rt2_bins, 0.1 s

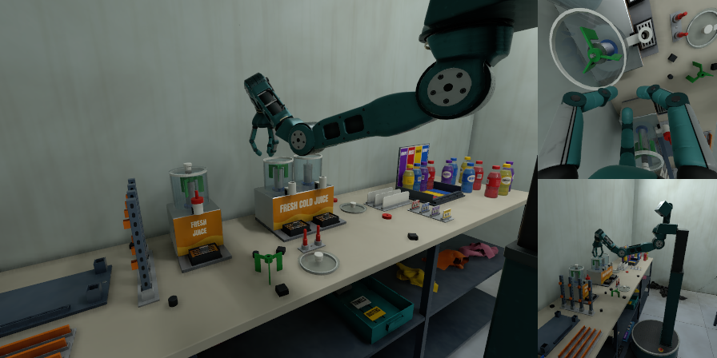R 650 98 323, 6 -2 -100, -64 76 -5, 34, tips 0 -25 152, 21 12 153, -22 13 152. Base. Camera -184 528 452, 86 -45 -24, -47 -88 -4

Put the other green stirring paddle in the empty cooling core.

0 120 140 117 129 129 136 197 128 128 128 128 128 128 128 128 128 128 128 128
